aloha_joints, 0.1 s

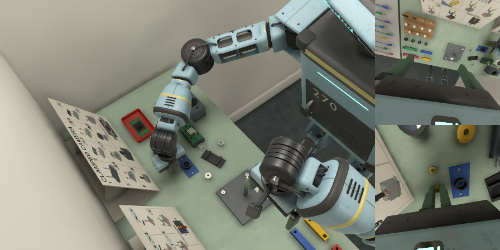R joints 88 38 -93 73 81 -74 -54, 551 -285 29, 0 0 -100, -100 0 0, 13. L joints 115 22 -70 83 98 -115 65, 485 116 405, 0 0 -100, 0 -100 0, 110. Torso joints 489. Base. Camera 761 294 1208, -26 -50 -83, -81 58 -9
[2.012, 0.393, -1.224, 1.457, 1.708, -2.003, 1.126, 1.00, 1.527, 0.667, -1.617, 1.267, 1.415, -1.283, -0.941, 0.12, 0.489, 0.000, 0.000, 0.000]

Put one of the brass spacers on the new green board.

[2.012, 0.392, -1.224, 1.458, 1.708, -2.003, 1.128, 1.00, 1.575, 0.757, -1.597, 1.425, 1.423, -1.352, -0.883, 0.00, 0.489, 0.000, 0.000, 0.000]
